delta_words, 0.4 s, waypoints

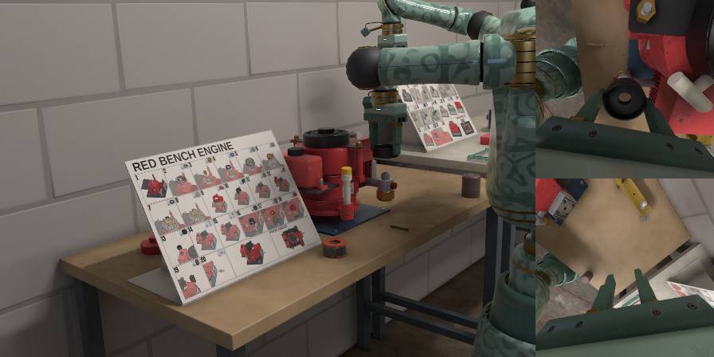R 384 152 1914, 0 100 0, -29 0 96, 34. L 297 319 1570, 1 100 0, -60 1 80, 67. Base. Camera 1263, -1 24 97, 100 5 0

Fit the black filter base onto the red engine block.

R right 0 L down 37 near 1 ccw 4 close 10 B500500500
